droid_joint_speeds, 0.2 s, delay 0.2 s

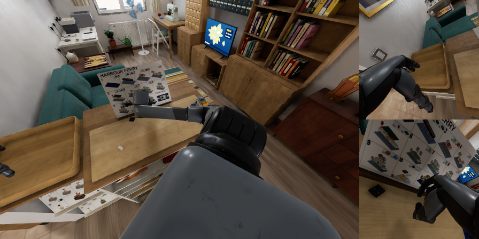R joints 12 49 -24 100 13 -81 80, 570 -413 81, 1 0 -100, 64 -77 0, 7, tips 18 29 107, 25 61 108, 6 44 74, -13 40 66. L joints 47 39 -34 115 35 -100 55, 596 107 312, 0 0 -100, -100 0 0, 96, tips 17 13 122, 29 -106 123, 6 -107 125, -18 -107 121. Torso joints 759. Base. Head -58 51. Camera 91 -65 658, 34 -53 -78, -85 -53 0

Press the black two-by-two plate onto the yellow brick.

[0.63, -0.60, -0.23, -0.95, -0.20, -0.27, 0.60, 0.90, 0.000, 0.000, 0.000, 0.000, 0.000, 0.000, 0.000, 0.000, 0.000, 0.000, 0.000, 0.000, 0.00, 0.00, 0.00, 0.01, 0.00, -0.01, 0.01, 0.00, 0.000, 0.000, 0.000, 0.000, 0.000, 0.000, 0.000, 0.000, 0.000, 0.000, 0.000, 0.000, 0.000, 0.000, 0.000, 0.00, 0.00, 0.00]
